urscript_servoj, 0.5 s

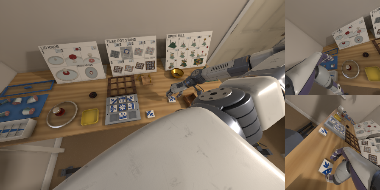R joints 37 100 -90 107 150 -28 -107, 285 -449 48, 0 0 -100, 53 85 0, 51, tips 15 14 124, 24 79 125, 6 80 126, -10 40 66, -22 39 59. L joints 91 60 -58 113 74 -97 47, 522 275 448, 0 0 -100, -100 0 0, 96, tips 15 12 123, 21 -106 124, 4 -106 125, -13 -107 122, -28 -104 102. Torso joints 783. Base. Head -35 57. Camera 107 -41 661, 44 -31 -84, -57 -82 0
servoj([0.6523, 1.7516, -1.5624, 1.8704, 2.6165, -0.4892, -1.8598]) # right
rq_move(119) # right
set_thumb([0.015, 0.014, 0.124]) # right
set_index([0.024, 0.079, 0.125]) # right
set_middle([0.006, 0.080, 0.126]) # right
set_ring([-0.010, 0.040, 0.066]) # right
set_little([-0.022, 0.039, 0.059]) # right
servoj([1.5926, 1.0481, -1.0068, 1.9770, 1.2998, -1.6921, 0.8271]) # left
rq_move(0) # left
set_thumb([0.015, 0.012, 0.123]) # left
set_index([0.021, -0.106, 0.124]) # left
set_middle([0.004, -0.106, 0.125]) # left
set_ring([-0.013, -0.107, 0.122]) # left
set_little([-0.028, -0.104, 0.102]) # left
set_torso([0.783])
set_base([0.000, 0.000, 0.0000])
set_head([-0.6107, 0.9984])

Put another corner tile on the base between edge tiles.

servoj([0.6537, 1.7146, -1.5884, 1.8392, 2.6389, -0.4703, -1.8910]) # right
rq_move(90) # right
set_thumb([0.015, 0.008, 0.124]) # right
set_index([0.024, 0.086, 0.125]) # right
set_middle([0.006, 0.086, 0.126]) # right
set_ring([-0.010, 0.040, 0.065]) # right
set_little([-0.021, 0.039, 0.059]) # right
servoj([1.5929, 1.0462, -1.0077, 1.9755, 1.2986, -1.6926, 0.8269]) # left
